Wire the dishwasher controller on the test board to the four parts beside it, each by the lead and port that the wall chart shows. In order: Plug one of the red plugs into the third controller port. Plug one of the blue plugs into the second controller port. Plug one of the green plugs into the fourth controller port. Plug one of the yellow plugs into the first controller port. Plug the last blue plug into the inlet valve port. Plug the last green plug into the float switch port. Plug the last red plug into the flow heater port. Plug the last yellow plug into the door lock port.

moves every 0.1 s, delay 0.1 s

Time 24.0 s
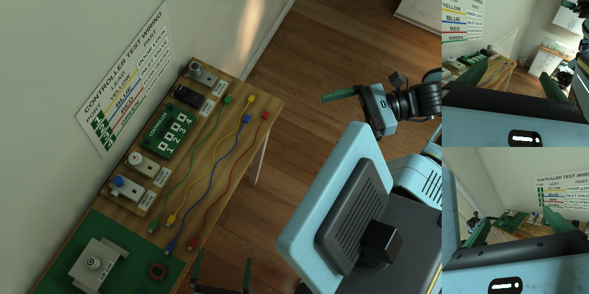C568 R562732361403516483484507598110e675761400 L503787297520507598598493481110e505855219

hold
R501497500 L500497500e499495494
R502490499e506488495 L501489499e499485484
R503481498501500501500e510477490 L501481499501500501500e501474478
R503474497e511470488 L501474499e500466478
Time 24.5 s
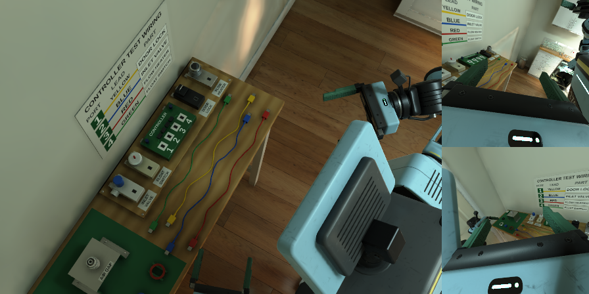C568 R563726360403515483484506598110e677756398 L504781296520507598598494480110e504849213

R502471498500500501500e510468488 L501471499500500501500e499464481
R502474500e509469489 L501473499e502466484
R501476500e510469489 L501476500e506469486
R501477500e510468489 L501477500501500500500e507470487
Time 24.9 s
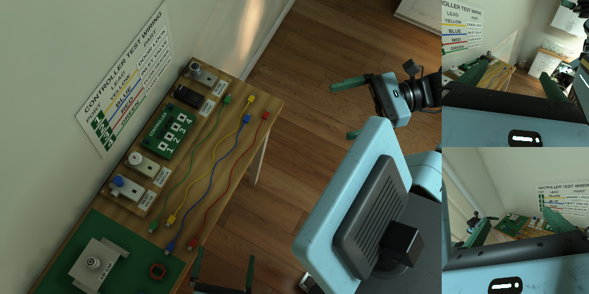C568 R563716360403514483483506598110e681743393 L504770296520507598598494480110e505834206

R501479500501501500500e510468488 L500479499e508472488
R499482501e510469488 L499483500e509473487
R497486502e509468488 L498486501499500499500e510473486
R495493504499500499500e508469488 L498493502e513476485
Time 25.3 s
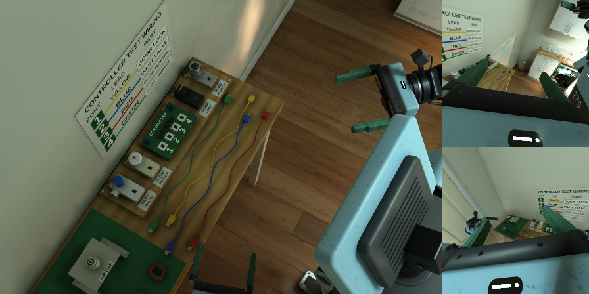C568 R563707360402514483484505599110e685729388 L504762296520507598598494480110e508822201

R494501505498500498500e504481492 L497502502498499499500e509486487
Le503496493
L499503500500500499500
R502496499
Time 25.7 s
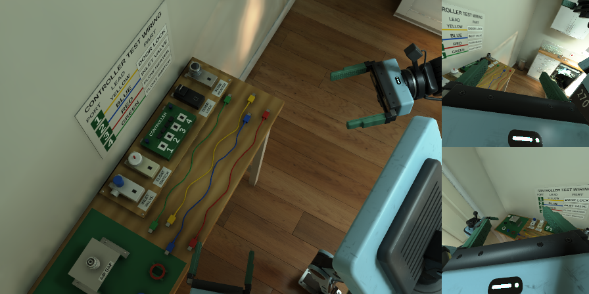C568 R561708361403516483484507598110e686724386 L503763297520507598598492481110e511818198

hold
B501499500
B508497501
L500499501 B519492503
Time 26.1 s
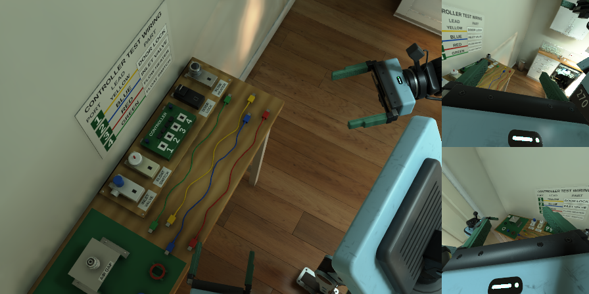C568 R561708362403516483484507598110e686724387 L503763297520507598598493481110e510819199

B531487505
B541483506
B550480507
R499500501 B556477508
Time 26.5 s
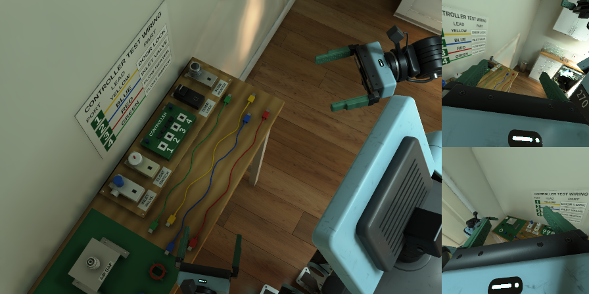C568 R548708379403516481482507598110e674724403 L491763313518507598598493483110e502819212

B559476509
B560475510
B559476509
B554478508
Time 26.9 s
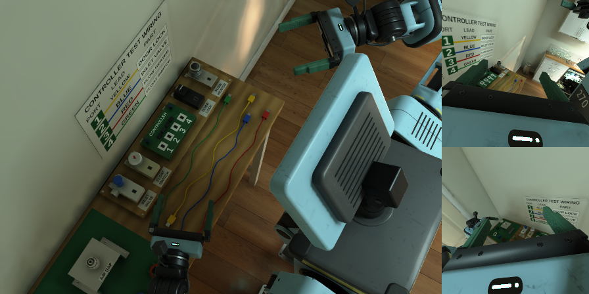C568 R529708401404516478479507598110e655724428 L474763333515507599599492485110e488819232

B547481507
B538484506
B528488504
B517493503
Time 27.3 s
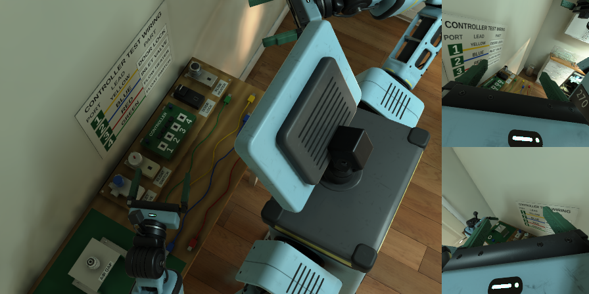C568 R518708414404516477478508597110e642724445 L464763345514507599599492487110e479818246

hold
hold
hold
hold
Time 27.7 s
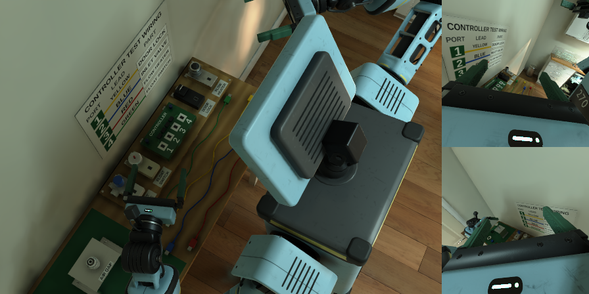C568 R518708412404516477477507597110e641724446 L465763344514507599599493487110e478818247

hold
hold
hold
hold
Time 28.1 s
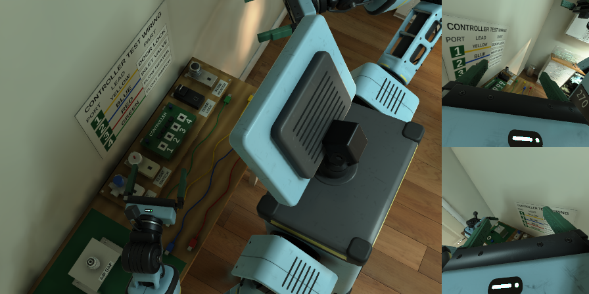C568 R518708413404516477478507597110e641724446 L464763345514507599599493487110e478818247

R499512504501498496494 L510506508499502501496
R496527509503496492483 L520513518498504501489
R494540515504493489500 L530519528497507501500
R495548516506490487487 L538522532497509501492
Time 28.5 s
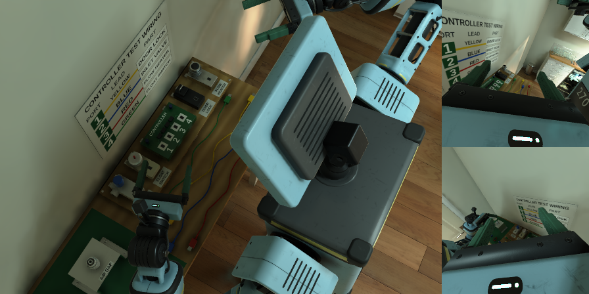C568 R516721417409529471471506596087e637728451 L474769353521510597598494480093e478820250

R496553518506486487500 L543525535496510501500
R498554518506484488485 L545527535496510501492
R499553519506482489500 L546528535495511500500e503514533
R500550520507480491489 L546529534494511500492e504514535
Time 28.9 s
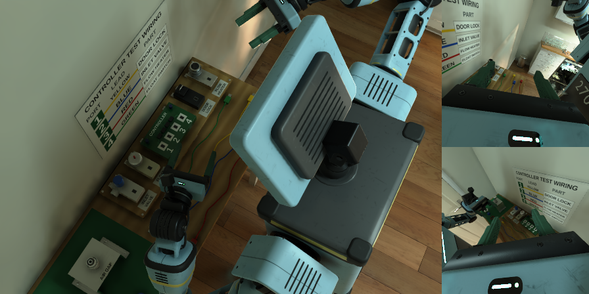C568 R515744425425547453449504586058e630739460 L494780368536517592593492465077e478825262

R501547521506477494500 L545531534493510500500e505512535
R501544522505476496500 L543533534493509501491e507512535
R501539522504476499500 L542535535493509502500
R502533520503478501500 L539536535492508502492
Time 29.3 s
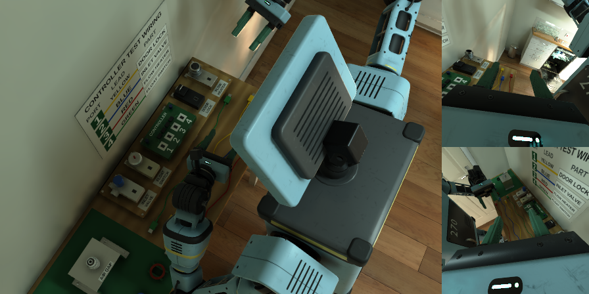C568 R516760434445553436426503567055e622741464 L510793381546525585589490455066e481830277

R502524516502482502500 L537537536491506503500
R501516512501487502500 L534538537491505504497
R501508506 L531540538492503506500
R500502502500498501500 L528541540492502507500
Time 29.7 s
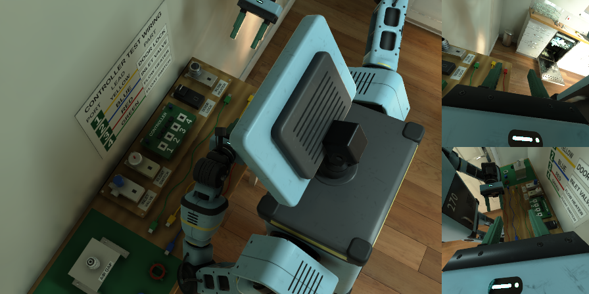C568 R517768439457553427414500551055e616740466 L527811399551539577585490449055e486833292

L525541541492500508500
L521542542492499509500
L516540541492498509500
L513536538493497509500
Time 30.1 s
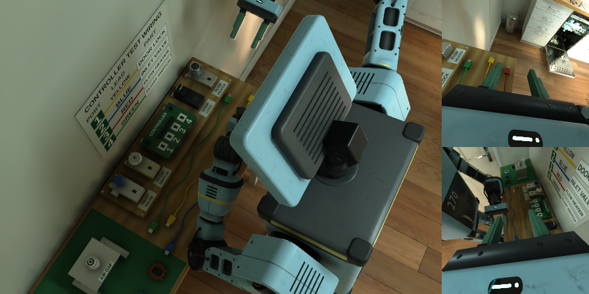C568 R517767439457553427414500550055e616740466 L535826414545552573586495450055e493832308

L509529530495497508500
L505520521496497506500
L501511511498498504500
hold
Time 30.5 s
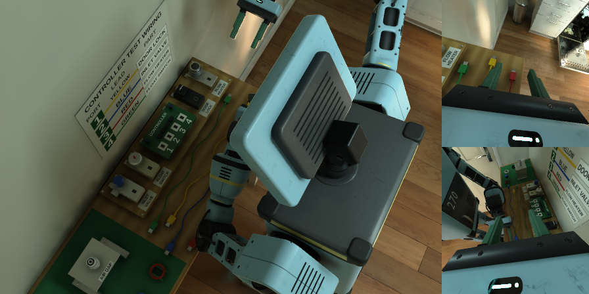C568 R517767439457553427414500550055e616740466 L538835424538560571588500453055e497831316

hold
hold
L502509503500501500486
L504518505500501500479
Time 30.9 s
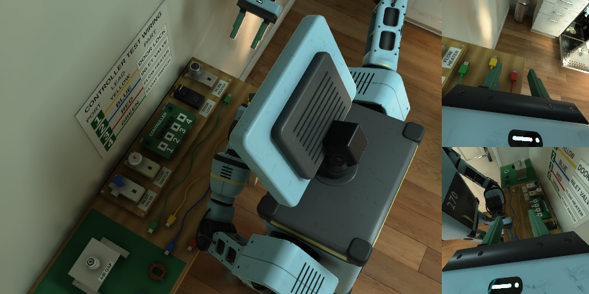C568 R517767439457553427414499550055e616740466 L539838425538560570588501452043e497831316

L506525505500502500500
L507527505500502500500
L505528504
L504526502
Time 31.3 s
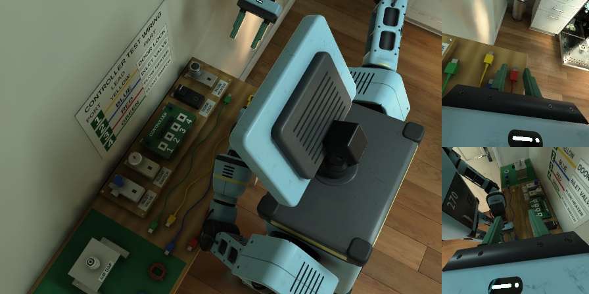C568 R517767439457553427414500550055e616740466 L541848427539560570587500451034e500833316

L501520500
L500513500
L500507500
hold
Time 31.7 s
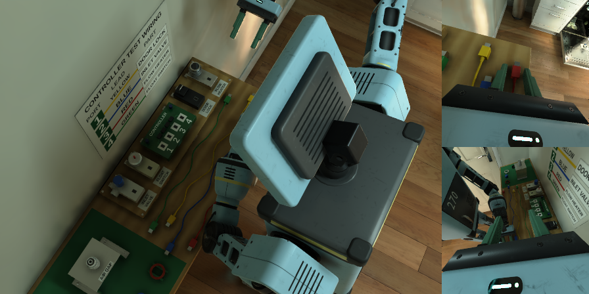C568 R517767439457553427414500550055e616740466 L541854427539560570587500451034e502834315

hold
L500500500500500500466
hold
hold
hold
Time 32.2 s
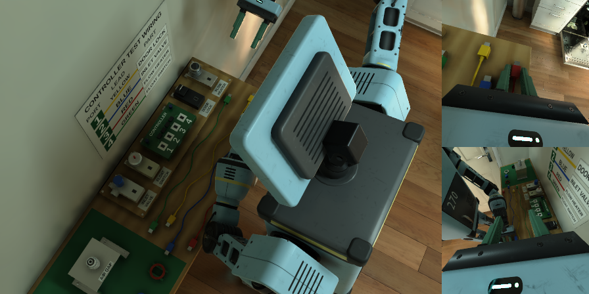C568 R517767439457553427414500550055e616740466 L541854427539560570587500451017e502834314

hold
hold
L498486498e499499500
L496472495499500499500e496497501
L490462490496496495500
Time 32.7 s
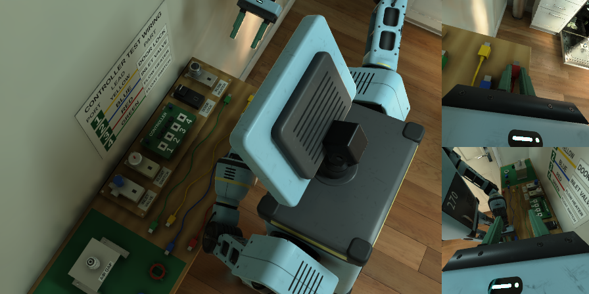C568 R517767439457553427414499550055e616740466 L540848426540560570587500451017e501833315

L484458486493490489500
L478459483489485484500
L476464481485482480500
L476470481484479478500
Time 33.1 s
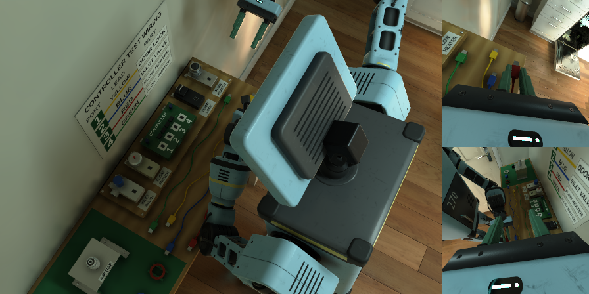C568 R517767439457553427414500550055e616740466 L532831419539562568592474471017e498832314

L476473481483477477500
L475476482483476477500
L475479484483476477500
L474482485483476477500
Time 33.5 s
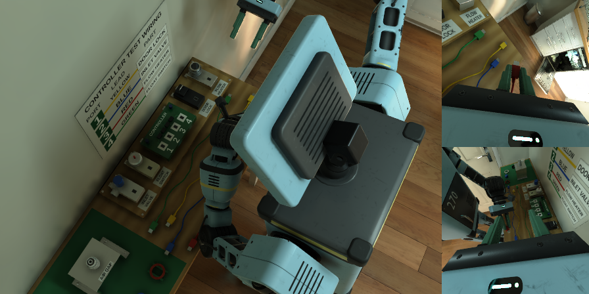C568 R517767439457553427414500550055e616740466 L521820411537566566581442512017e499832315

L474484486483475477500e494495505
L473486486483474478500e485492502
L472488486483474478500e481490499
L470490487483474478500e477488496
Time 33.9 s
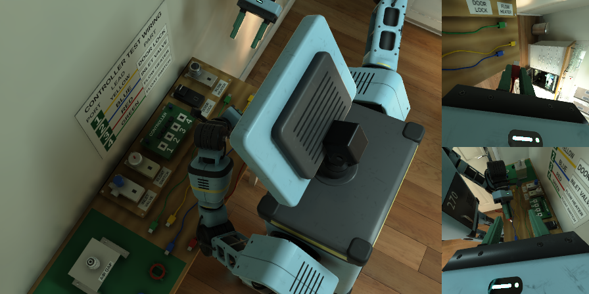C568 R517767439457553427414500550055e616741466 L511815406536569563551429549017e494830316

L470491488484474478500e473486493
L469493489484473479500e472486490
L468494489484473479500e473485489
L468494488484473479500e474484487
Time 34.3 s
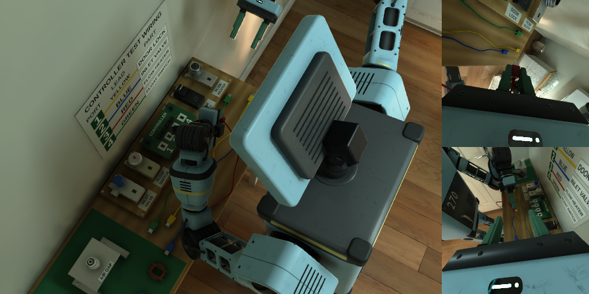C568 R517767439457553427414500550055e616740466 L498811401534573559503436577017e483824312

L468494488485473480500e475483486
L466495488485472481500e476483486
L464496488485472481500e476483485
L462499489486473481500e482486488
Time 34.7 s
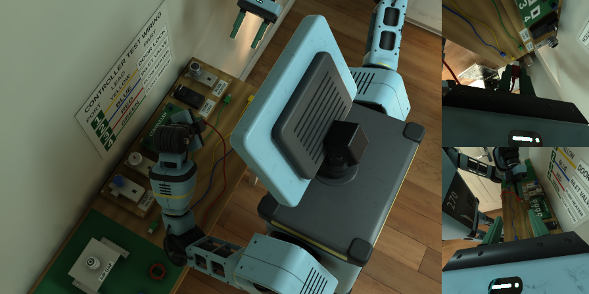C568 R517767439457553427414500550055e616740466 L482809395532577555449465578017e472816306

L460505491487473482500e491492493
L461518497487474484500
L464531504488477486500
L470543513492484491500
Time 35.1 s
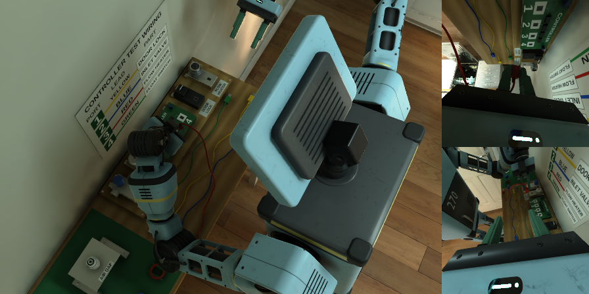C568 R517767439457553427414500550055e616740466 L465816394531579552418495557017e470814304

L478549521496492496500
L492542531499497499500
L505527538
L511513536
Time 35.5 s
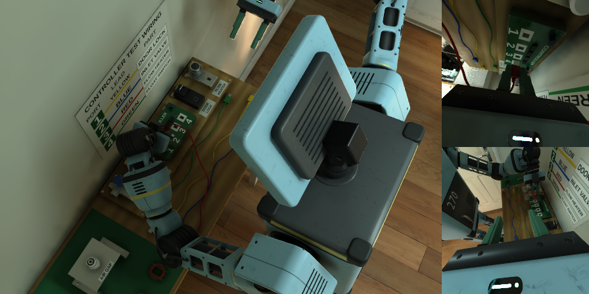C568 R516767439457553427414500550055e616740466 L460833406531580551414501550017e474815311

L512504528
L507500516
L503500505
hold
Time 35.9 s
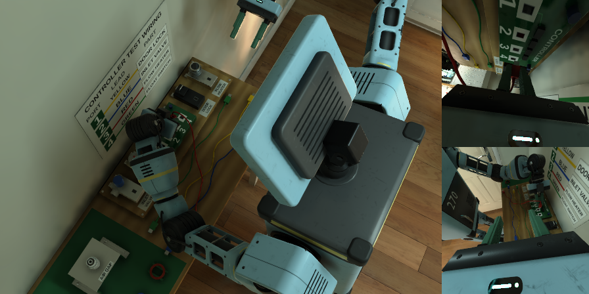C568 R517767439457553427414499550055e616740466 L463834413530580552414500550017e475813317

hold
hold
L500502498
L501505495
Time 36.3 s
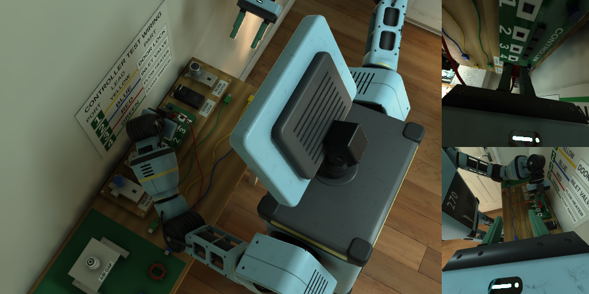C568 R517767439457553427414500550055e616740466 L463835413530580552414500551017e476813316

L501507494
L501509495
L500510497
L500511499
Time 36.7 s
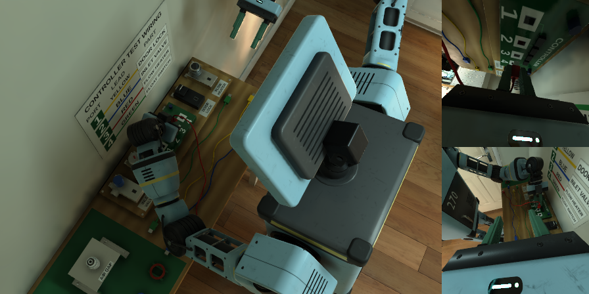C568 R517767439457553427414500550055e616740466 L464838411530580552414500551017e476816314

L500509500
L500508500
L500506500
L500505500
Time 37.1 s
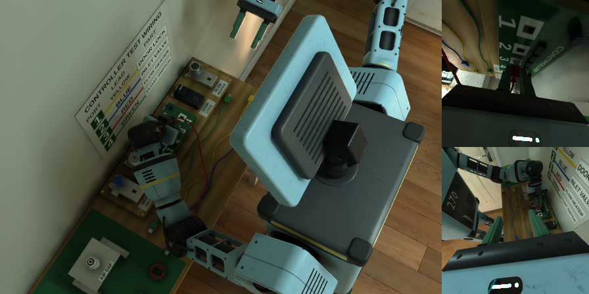C568 R517767439457553427414499550055e616740466 L464842411530580552414500551017e477817314

L499504500
hold
hold
L500508500
L500513500
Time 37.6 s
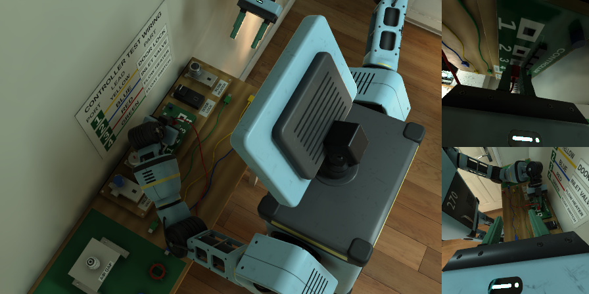C568 R517767439457553427414499550055e616740466 L464842411530580552414500551017e477817313

L500514500
L500514500
L500512500
hold
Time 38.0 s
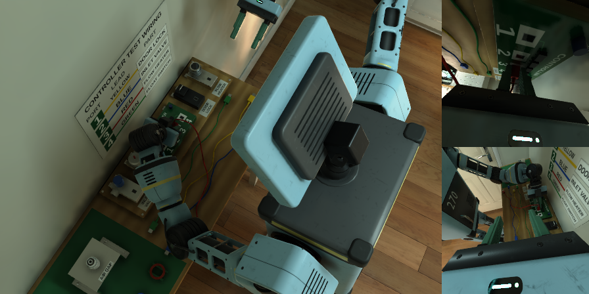C568 R517767439457553427414500550055e616740466 L464844411530579553414499551017e478818313

hold
L500506499
L500502499
L500500499
L500499499
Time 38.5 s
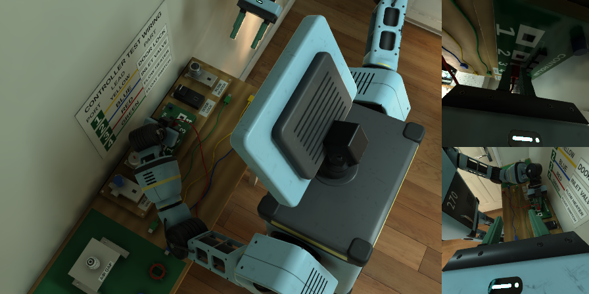C568 R517768439457553427414500550055e616740466 L464844411530580552414500551017e477818313

L500498499
hold
hold
L500499499500500500510
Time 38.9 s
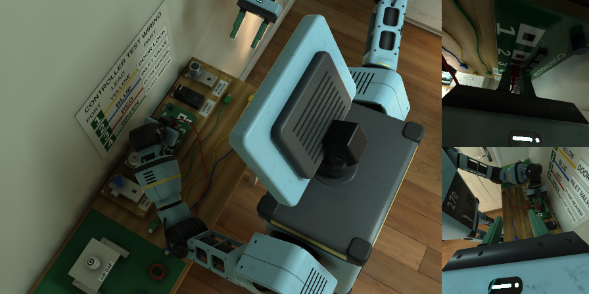C568 R517767439457553427414499550055e616740466 L464844411530580552414500550017e477818313

L500499499500500500517
hold
hold
hold
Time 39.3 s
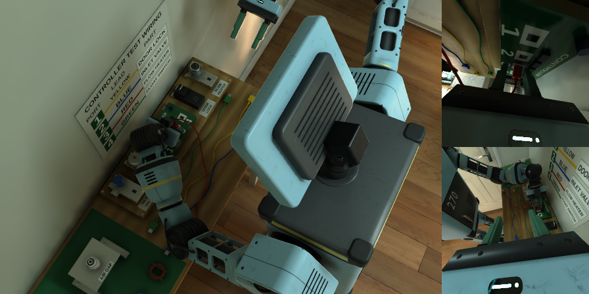C568 R517767439457553427414499550055e616740466 L465844410531580552414500551032e478818313

L495498500
L492486494e497499497
L488470485
L490456476501501501500
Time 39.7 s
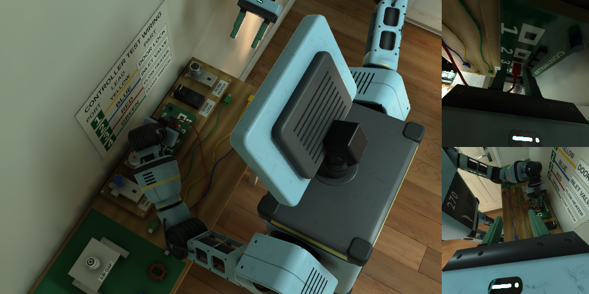C568 R517767439457553427414499550055e616740466 L462836406530580552414499550034e476817311

L498452471502504502504
L507453472506512507500
R499502499 L514459476511522513506
R494506490 L516467478514527517500
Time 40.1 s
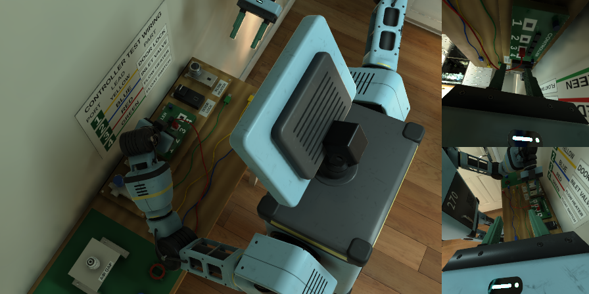C568 R516768438457553427414499550055e616740466 L465817395531578555428481567042e470815304

R486511479 L515472478515529518500
R478518467501500499500 L512475478516530519500e494499484
R473522459 L509477479517530520505
R471525455 L507479480517529520500
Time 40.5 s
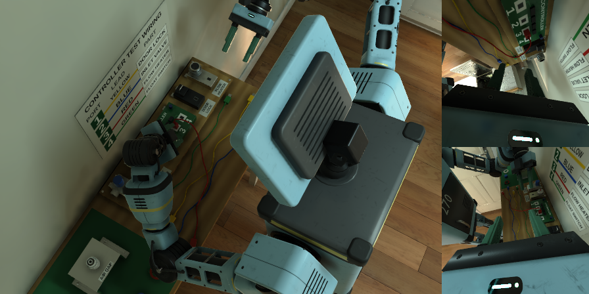C568 R508774426458554427413500550055e607736466 L469807386533574558466452581047e467814296

R469526453501500500500 L506480479517529521500
R469526451501499500500 L506481479517528521500
R469526451501499499500 L505482479518528522504
R469526452 L505482480518527522500
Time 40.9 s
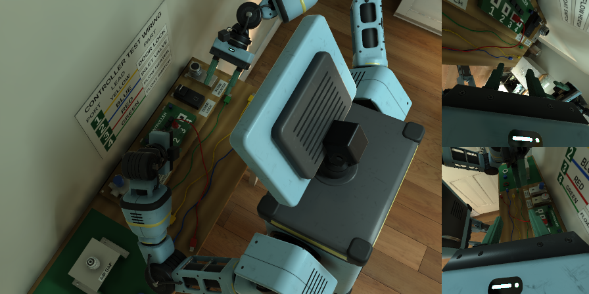C568 R495785406459555427413500549055e588732464 L472799377536569562518429568051e465813288

R468526451501500500500 L505482480518527522500e499500486
R468527451501499500500 L505482480518526523500e500501487
R470525453501499500500 L505483480518525523504
R477519463501500500500e459510486 L503486484514519518500
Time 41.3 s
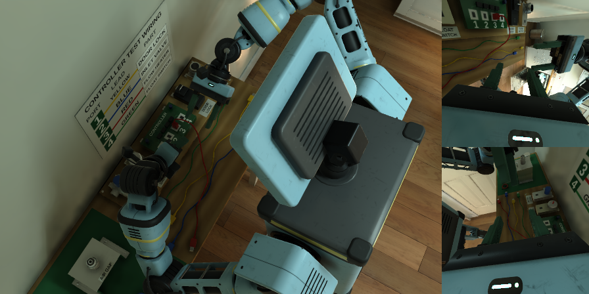C568 R481796385461556427412500548055e564733458 L474791369538564566563429533055e464812281

R485513475e475519495 L502490489510513512500
R488510481500500500500e484532503 L502493492507510509500
R489508482e486541505 L503493493507509509500
R491507485e490538505 L502494493507509509500
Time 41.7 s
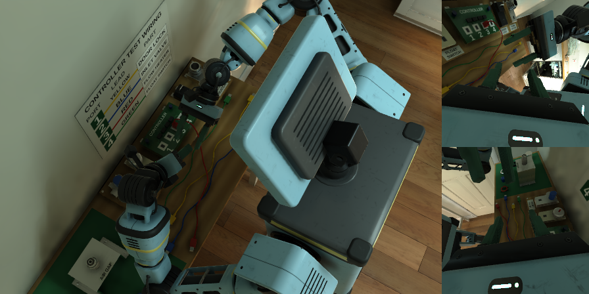C568 R475802375461557428412500548055e555745458 L475787364539562568579439510055e464812278

R494505492e495524503 L501496494505506506500
Re499508501
hold
hold
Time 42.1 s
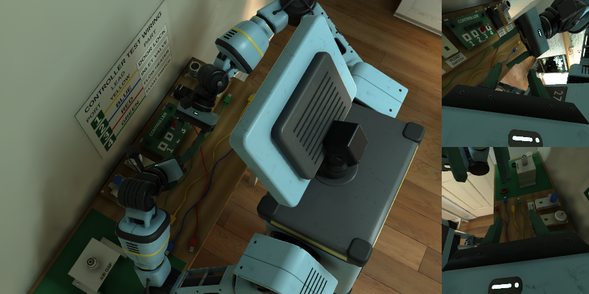C568 R474802374461557428412500548055e554751459 L475786363540561569581442505055e464812277

hold
R500500501
R500499505501500500500
R501498512502501500500
R501496519503503500500
